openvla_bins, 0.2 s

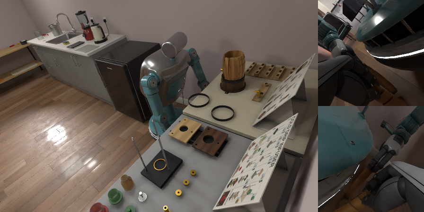R 299 316 1813, 37 70 61, 75 -61 25, 2, tips 15 37 123, 24 55 126, 6 55 125. L 381 256 1867, 14 90 42, 83 -34 45, 3, tips 15 -37 124, 24 -54 125, 6 -55 125. Base. Camera 1575, -21 -77 -60

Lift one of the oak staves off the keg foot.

128 128 129 128 128 128 0 128 128 128 128 128 128 128 128 128 128 129 128 128 128 128 0 128 128 128 128 128 128 128 128 128 128 128 128
